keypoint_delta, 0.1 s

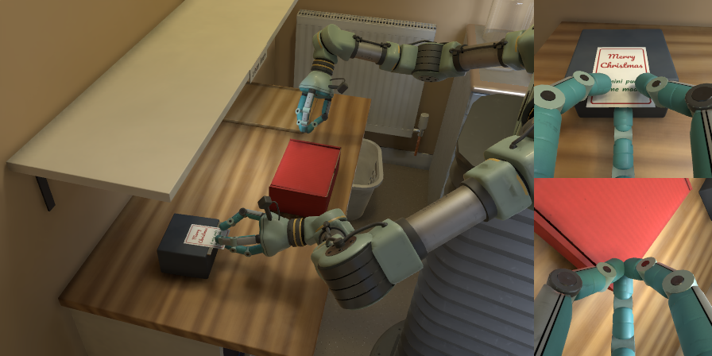R 110 757 1131, -26 75 -61, -94 -33 0, 0, tips 0 -7 147, 6 4 147, -7 4 147. L -87 805 773, -95 26 17, 3 -48 88, 25, tips 0 21 147, 17 -10 147, -18 -10 146. Base. Camera 886, 0 64 77, 100 -1 0

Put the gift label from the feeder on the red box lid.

R500500500t500504498i494496496m506497496 L500500500500504491501495509t500495500i495503500m504502500 B500500500
